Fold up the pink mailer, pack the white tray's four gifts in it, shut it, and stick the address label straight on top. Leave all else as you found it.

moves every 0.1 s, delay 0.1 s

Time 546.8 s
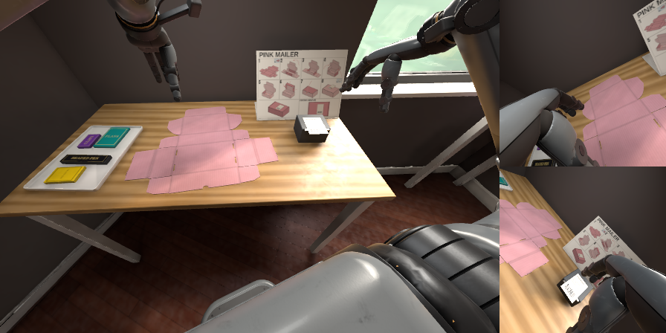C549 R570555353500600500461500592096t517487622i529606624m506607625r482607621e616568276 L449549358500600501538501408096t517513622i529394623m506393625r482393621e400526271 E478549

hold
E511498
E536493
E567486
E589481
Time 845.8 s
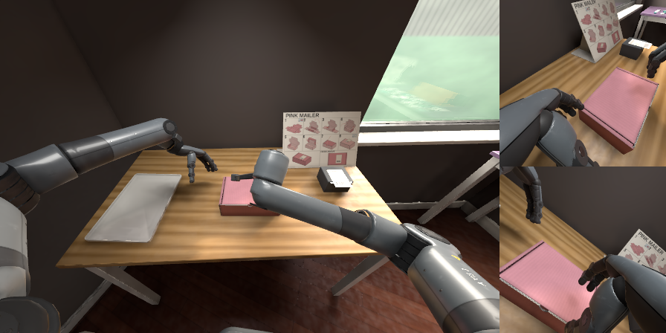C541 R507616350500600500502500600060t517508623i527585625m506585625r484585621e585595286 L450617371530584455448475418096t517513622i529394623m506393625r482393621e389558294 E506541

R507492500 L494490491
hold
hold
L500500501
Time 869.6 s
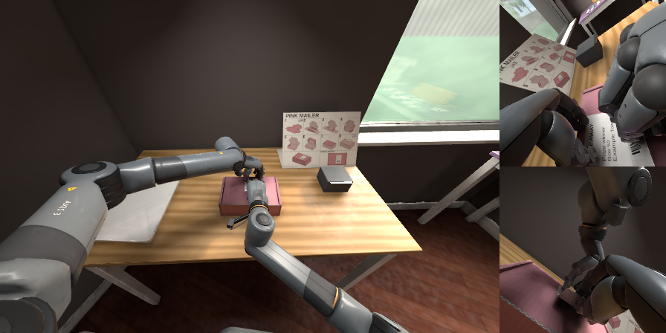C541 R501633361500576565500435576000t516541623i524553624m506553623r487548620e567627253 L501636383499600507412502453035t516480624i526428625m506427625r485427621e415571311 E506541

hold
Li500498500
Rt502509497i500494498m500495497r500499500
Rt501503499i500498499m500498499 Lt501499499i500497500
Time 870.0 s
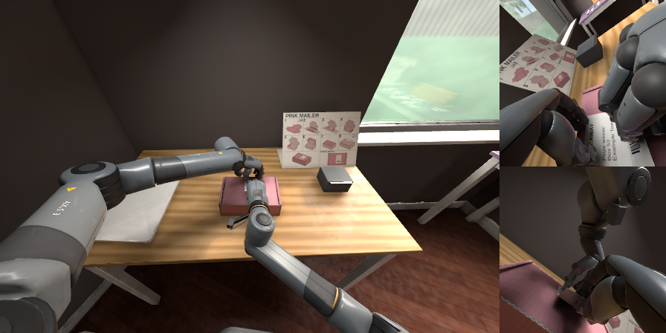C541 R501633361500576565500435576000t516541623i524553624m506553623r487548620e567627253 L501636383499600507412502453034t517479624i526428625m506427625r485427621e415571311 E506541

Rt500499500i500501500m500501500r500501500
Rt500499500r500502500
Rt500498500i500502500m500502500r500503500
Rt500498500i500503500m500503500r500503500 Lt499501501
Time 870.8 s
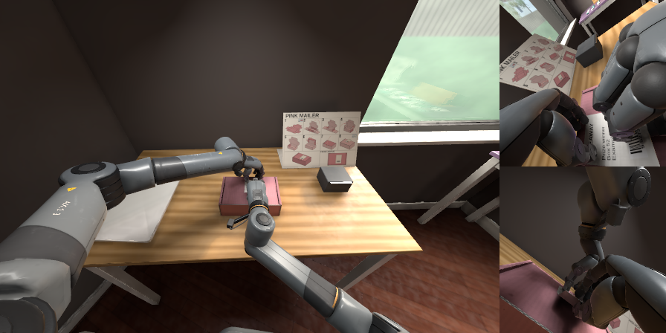C541 R501633361500576565500435576011t517533623i525561624m506561623r486558620e567627253 L501637383499600507412502453033t518477623i526428624m506427625r485427621e415571311 E506541

Rt500491500 L499507500t499502500
hold
Lt498502500
Rt499501500
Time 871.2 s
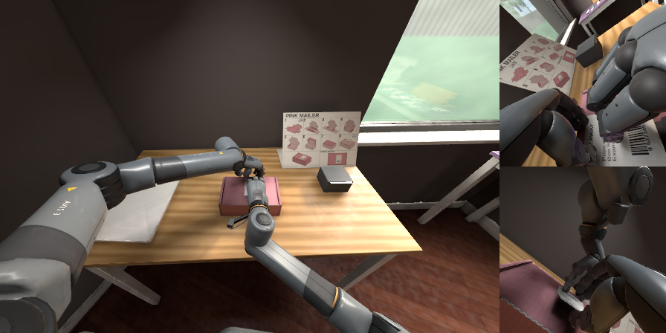C541 R501633362500576565500435576029t517521623i525567624m506567624r486567620e567627253 L501637383499600507412502453034t518478623i526428624m506427625r485427621e415571311 E506541

R501500499t500505500 Li500497501
R503498487t500506500 Lt499502501
R506494473 Li500496501
R512488469
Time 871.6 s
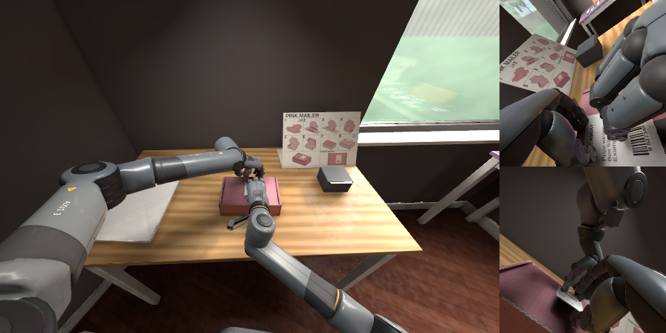C541 R501632359500576564500436576027t517524623i525567624m506567624r486568620e568628251 L501637383499600507412502453034t517479623i526429625m506427625r485427621e415571311 E506541

R517484474
R521482479e520498483 Lt499503500
R523480483e521496486
R527479491e520495490
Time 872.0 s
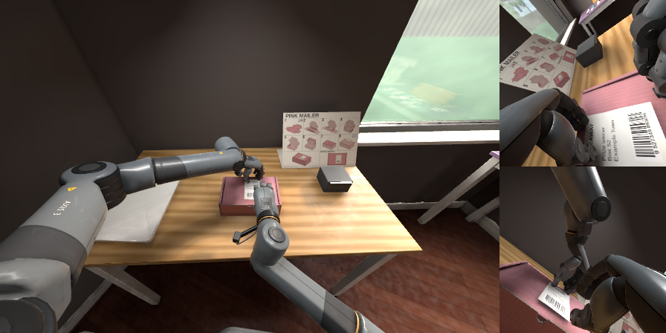C541 R507626347500576565500435576025t517526623i525567624m506567624r486568620e575628242 L501636383498600507412502453034t517478624i526428625m506427625r485427621e415571311 E506541

R529479499e518494494 Lt499503500
R530478504e518493498 Li500496501
R531478506e518491500 Lt500503500i500495501
R531478507e519490501
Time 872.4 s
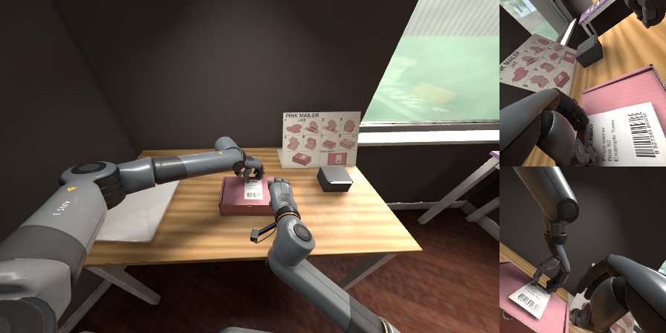C541 R518617344500576564500436576025t517526623i525567624m506567624r486568620e583625239 L501636383499600507412502453035t516479624i526428625m506427625r485427621e415571311 E506541

R529479507e517490501
R518486505e510493501
R507496503 Lt501500500
hold
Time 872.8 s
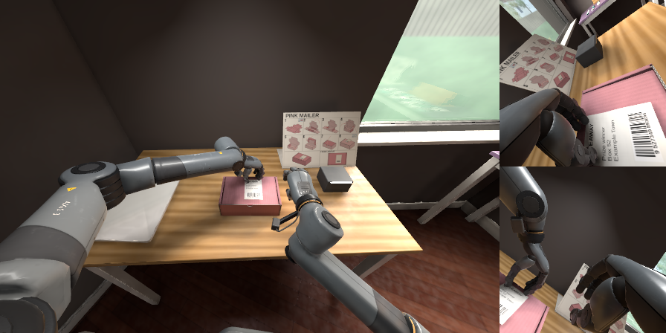C541 R530608346500576564499436576025t517526623i525567624m506567624r486568620e590622239 L501636383499600507412502453037t516481624i526428625m506427625r485427621e415571311 E506541

Lt501499500
Li500495500
Lt500498500
R500501502
R501502503
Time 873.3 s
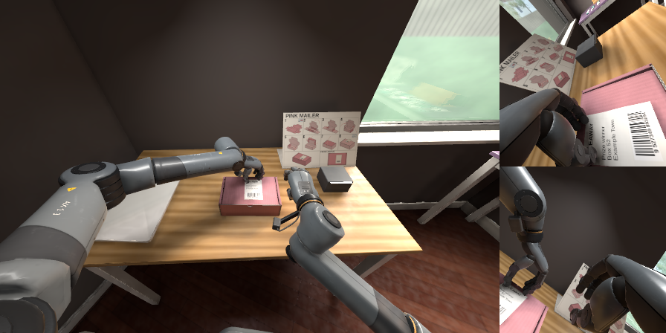C541 R531608347500576565499435576025t517526623i525567624m506567624r486568620e590622239 L501637383499600507412502453037t517481623i526427625m506427625r485427621e415571311 E506541

Lt501498500
hold
hold
L500507492t501497500
L500507484i500497501
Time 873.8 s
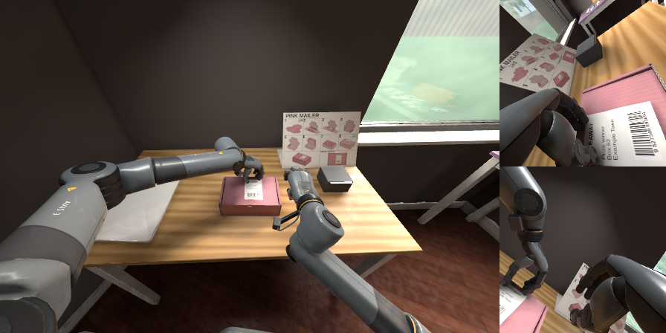C541 R531608347500576565499435576025t517526623i525567624m506567624r486568620e590622239 L501637383498600507412502453037t517480624i526427624m506427625r485427621e415571311 E506541

L500507479e489499495
L499506479i500500501e489498495
L499506478t500501500i500502500
L499506479t500502500i500503500
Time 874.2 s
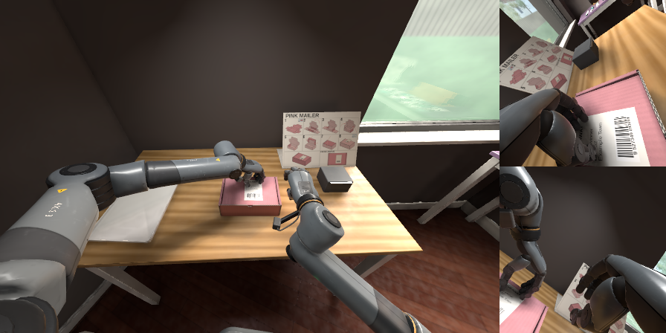C541 R531608347500576564499436576025t517526623i525567624m506567624r486568620e590622239 L501637376499600508412503453035t517477623i526423625m506427625r485427621e411570309 E506541

L499506480i500504500
L499505479i500504500
L499505478i500504499
L499503481i500504499
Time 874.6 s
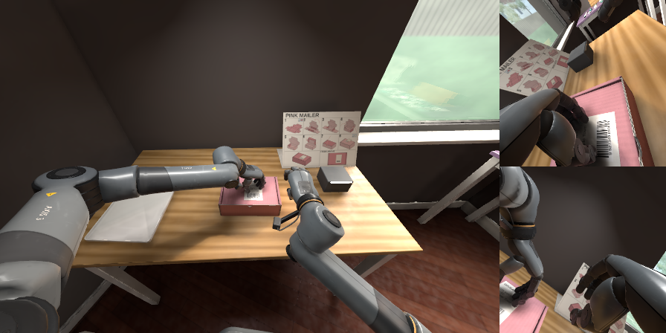C541 R531608347500576564500436576025t517526623i525567624m506567624r486568620e590622239 L501637369499600508412503453036t517479623i526425625m506427625r485427621e406571306 E506541

L499490488
L499477496i500502500
L500480499i500500501
L500492499i500499500
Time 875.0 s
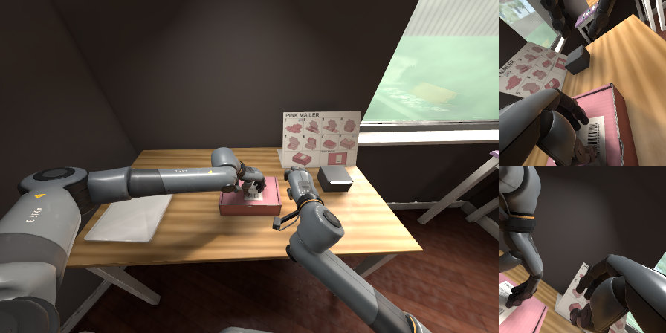C541 R531608347500576564499436576025t517526623i525567624m506567624r486568620e590622238 L501632362498600507412502453034t517479623i526429624m506427625r485427621e403569304 E506541

hold
L500500501
R500499500t500496500i500504500m500504500r500504501 L497498501t500503500i500497500m500497500r500498500
R503495498t500490500i501510500m500510500r499510501 L484484500t500509500i501491500m500492500r499492500
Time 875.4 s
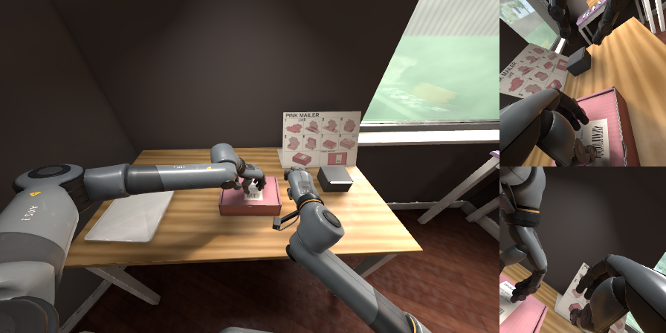C541 R531608347500576564500436576025t517526623i525567624m506567624r486568620e590622238 L501630362498600507412501453034t517479623i526428624m506427625r485427621e403568304 E506541

R506491496t500486500i501515500m500515500r499512500 L469469500t500514500i501486500m500487500r499488500
R507489495t500483500i502517500m500517500r499513500 L461461499t500516500i502484500m500484500r499486500e473468481
R507488496t500483500i502517500m500517500r499516500 L460461499t500517500i502484500m500483500r498483499
R508488497t500483501i502517501m500517500r498519500 L461460500t500517500i502483500m500483500r499485499
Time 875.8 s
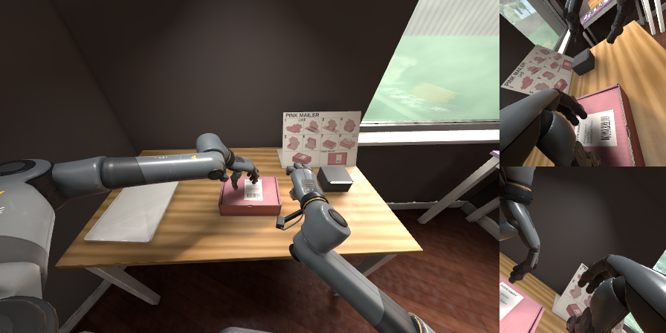C541 R533605346500576564499436576054t517512623i527583624m506583625r484580621e592621238 L490620362498600507412501453062t517492624i527414625m506414625r484415622e395560299 E506541

R508489497t500485500i501515500m500517500r498518500 L464464500t500515498i501486499m500485500r499488500
R505493497t500487498i501510499m500513500r499514499 L477477500t500509498i501492498r499493500
Ri501506499 L492492500r499494500
Rr500504500 Lr500495500
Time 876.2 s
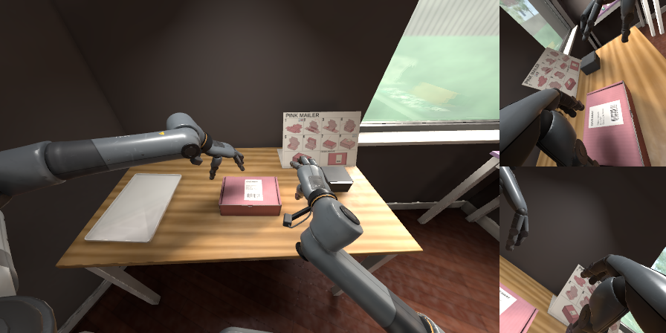C541 R536601344500576564499436576096t517491623i529603624m506604625r482603621e594619238 L476606362498600507412502453096t517511622i529395624m506394625r482398621e387551291 E506541

L501500501
Ri500501500 Lr500499500
hold
hold
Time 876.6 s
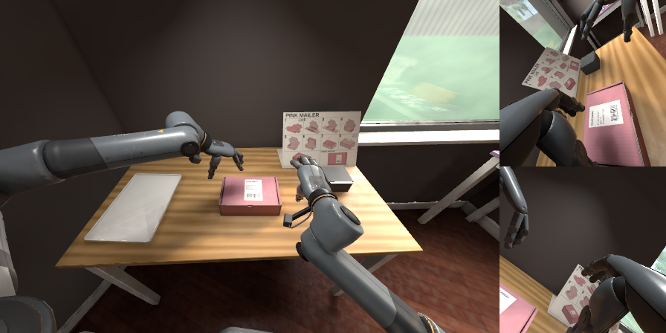C541 R536601344500577564499436577096t517487622i529607623m506607625r482607621e594619237 L476606362498600507412501453096t517513622i529398625m506394625r482393621e387550290 E506541

R500499499
R500499499
hold
L500499499
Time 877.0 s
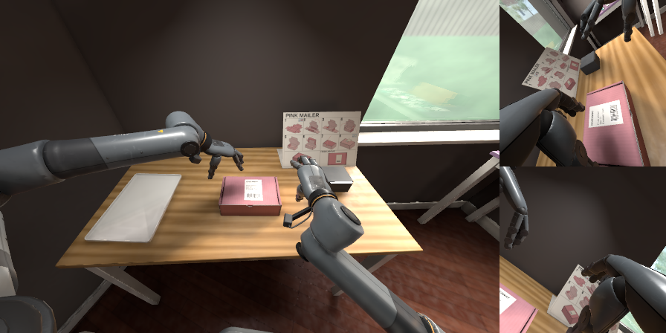C541 R536600344500576564499436576096t517487622i529606623m506607625r482607621e594619238 L476606362498600507412501453096t517513622i529398625m506394625r482393621e387550291 E506541

hold
hold
hold
hold
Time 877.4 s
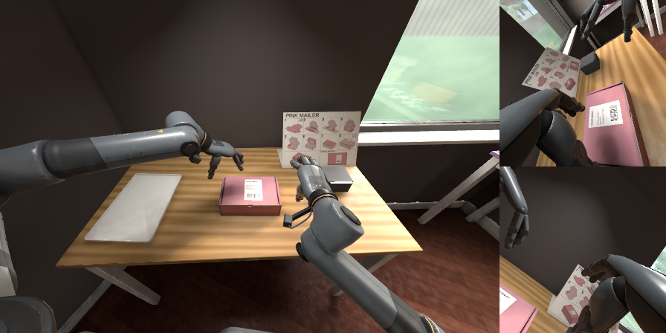C541 R536600344500576564499436576096t517487622i529606623m506607625r482607621e594619238 L476605362498600507412501453096t517513622i529398625m506394625r482393621e387550291 E506541

hold
hold
hold
hold
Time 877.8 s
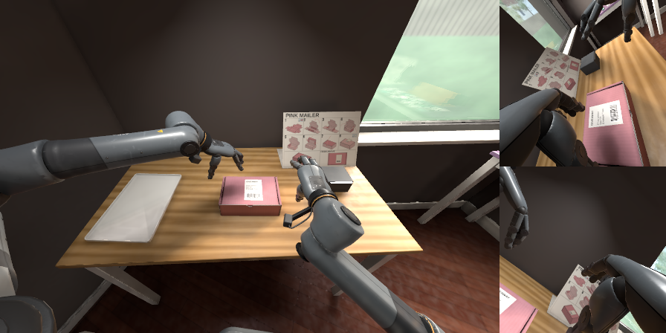C541 R536600344500576564499436576096t517487622i529606623m506607625r482607621e594619238 L476605362498600507412501453096t517513622i529398625m506394625r482393621e387550291 E506541

hold
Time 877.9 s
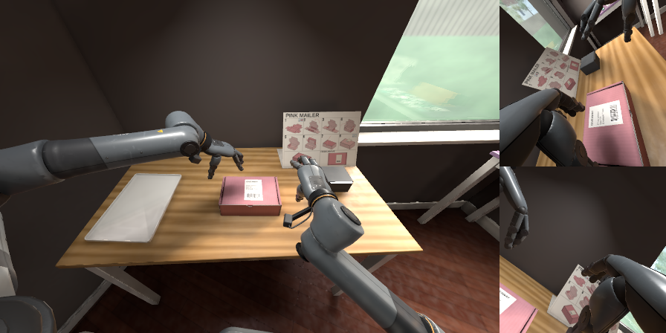C541 R536600344500576564499436576096t517487622i529606623m506607625r482607621e594619238 L476605362498600507412501453096t517513622i529398625m506394625r482393621e387550291 E506541

hold
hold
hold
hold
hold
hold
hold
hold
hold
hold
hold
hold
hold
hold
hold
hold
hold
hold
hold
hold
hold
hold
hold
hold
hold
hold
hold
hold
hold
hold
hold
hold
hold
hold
L500500500
done
